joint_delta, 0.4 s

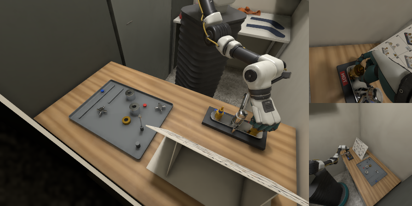R joints 43 0 54 0 -59 12, 674 -222 81, 2 12 -99, 99 -16 0, 14, tips -1 26 124, 31 65 125, 6 45 69, -10 42 61, -22 41 56. Torso joints 448. Base. Camera 805 -705 589, -61 20 -76, 36 93 -4

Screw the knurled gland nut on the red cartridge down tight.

R499499501499499501492t518508497i487493497m500500499r500500500l501500499 B500500500
